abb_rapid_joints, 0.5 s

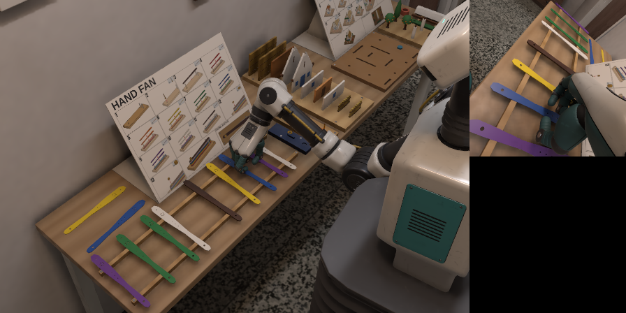R joints 27 4 95 42 -107 -63, 485 -150 809, -2 0 -100, 19 98 0, 9, tips 18 30 106, 18 65 108, 6 44 74, -10 40 66, -21 39 59. Torso joints 324. Base. Camera -22 700 1866, 38 -58 -72, -84 -55 0
MoveAbsJ [26.6,3.9,94.6,41.9,-106.8,-63.4], vmax, fine, tool0;
g_MoveTo 9.4;
Set_thumb [17.6,29.7,106.3];
Set_index [17.5,64.6,107.6];
Set_middle [6.1,43.7,74.3];
Set_ring [-9.8,40.0,65.7];
Set_little [-21.1,39.2,59.2];
Set_torso [323.5];
Set_base [0.0,0.0,0.0];

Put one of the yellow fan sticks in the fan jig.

MoveAbsJ [26.5,-7.0,92.5,29.6,-103.8,-64.8], vmax, fine, tool0;
g_MoveTo 9.2;
Set_thumb [17.6,29.8,107.2];
Set_index [17.4,64.3,107.8];
Set_middle [6.0,43.8,74.5];
Set_ring [-9.8,39.9,65.7];
Set_little [-21.6,39.3,58.5];
